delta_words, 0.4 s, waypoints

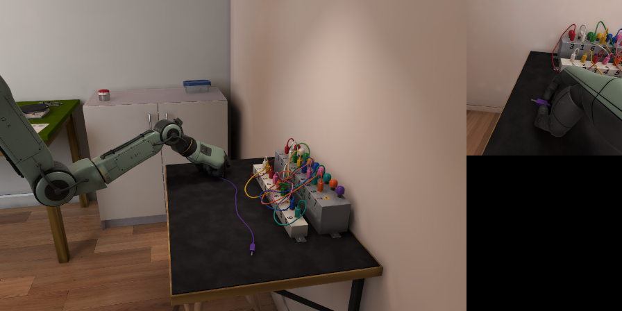R -70 531 1153, 2 87 50, 100 0 -4, 5, tips 23 39 128, 24 73 130, 8 53 89, -14 49 80. Base. Camera 529, 0 38 93, 100 0 0

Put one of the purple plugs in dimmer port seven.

R down 1 tipaway 0 close 5t499503500i500492500m500500500r500500500 B500500500
